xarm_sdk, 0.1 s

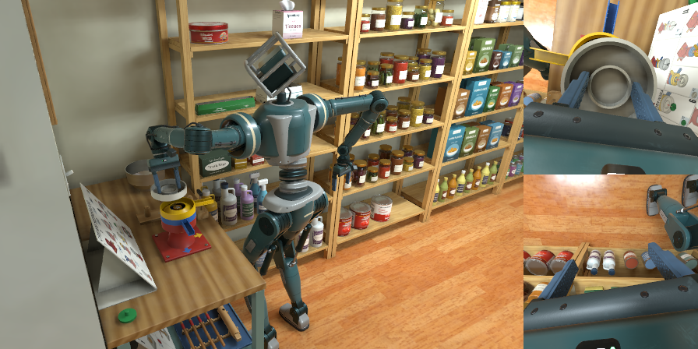R -4 -449 756, -1 0 -100, 0 100 0, 110. L 142 491 1031, -35 8 -93, 26 97 -1, 65. Base. Camera -1058 1156 1751, 64 -62 -45, -69 -72 0
right.set_servo_cartesian([-3.8, -449.0, 756.0, 179.8, -0.3, -180.0])
right.set_gripper_position(850)
left.set_servo_cartesian([142.1, 491.0, 1031.0, -179.3, -20.8, 164.9])
left.set_gripper_position(504)
base.move(0.0, 0.0, 0.0)

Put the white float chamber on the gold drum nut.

right.set_servo_cartesian([-3.7, -448.9, 756.2, 179.8, -0.3, -180.0])
left.set_servo_cartesian([139.0, 489.8, 1029.1, -179.3, -20.8, 164.9])
left.set_gripper_position(406)
base.move(-0.1, 0.0, 0.0)
